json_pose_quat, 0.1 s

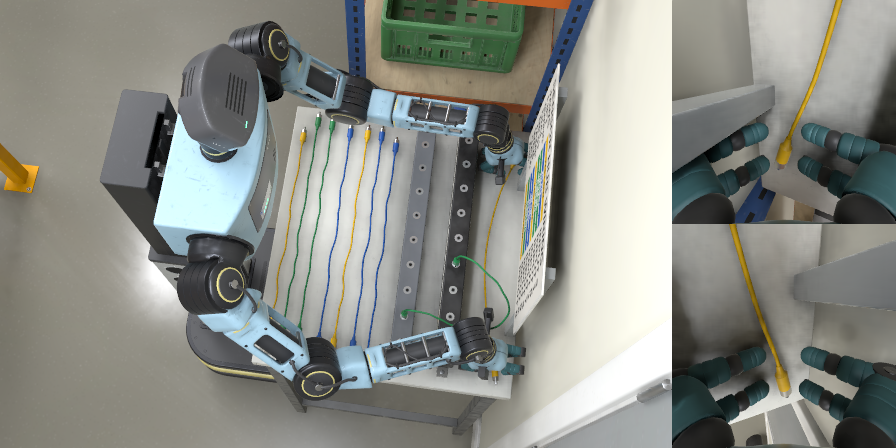R 618 -223 3, 34 0 -94, 94 -1 34, 29, tips 19 -23 109, 19 22 109, -19 22 109, -19 -22 109. L 620 235 3, 35 0 -94, -94 0 -35, 27, tips 19 22 109, 19 -21 109, -19 -21 109, -19 21 109. Base. Camera 406 -585 1849, -9 32 -94, 99 14 -4
{"right": {"position": [0.618, -0.223, 0.003], "rotation": [0.123, 0.699, 0.694, 0.122], "gripper": 0.029, "thumb": [0.019, -0.023, 0.109], "index": [0.019, 0.022, 0.109], "middle": [-0.019, 0.022, 0.109], "ring": [-0.019, -0.022, 0.109]}, "left": {"position": [0.620, 0.235, 0.003], "rotation": [0.127, -0.695, 0.696, -0.127], "gripper": 0.027, "thumb": [0.019, 0.022, 0.109], "index": [0.019, -0.021, 0.109], "middle": [-0.019, -0.021, 0.109], "ring": [-0.019, 0.021, 0.109]}, "base": [0.000, 0.000, 0.000]}

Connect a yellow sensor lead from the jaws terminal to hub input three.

{"right": {"position": [0.614, -0.223, 0.000], "rotation": [0.099, 0.702, 0.698, 0.096], "gripper": 0.027, "thumb": [0.019, -0.023, 0.110], "index": [0.019, 0.022, 0.110], "middle": [-0.019, 0.022, 0.110], "ring": [-0.019, -0.022, 0.110]}, "left": {"position": [0.617, 0.234, -0.001], "rotation": [0.102, -0.699, 0.700, -0.104], "gripper": 0.028, "thumb": [0.019, 0.023, 0.109], "index": [0.019, -0.021, 0.110], "middle": [-0.019, -0.020, 0.109], "ring": [-0.019, 0.020, 0.109]}}
